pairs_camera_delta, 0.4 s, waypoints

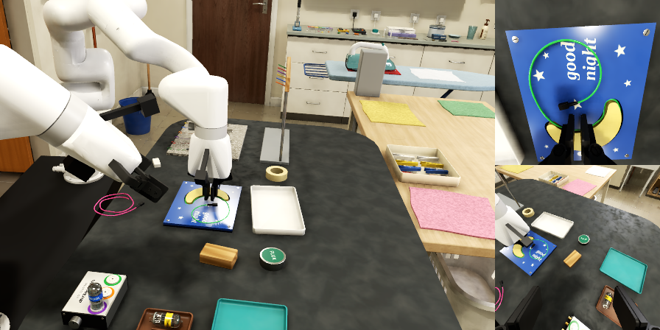R -163 21 682, 59 52 61, 45 42 -79, 89. L -93 61 1041, -5 90 44, -99 -11 11, 8. Camera 1412, 5 -89 -44

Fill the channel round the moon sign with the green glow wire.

R: position x=+0 y=+0 z=+0 | L: position x=+5 y=+1 z=-1 rotation rx=-0.8 ry=+14.6 rz=+7.2 grip=+1
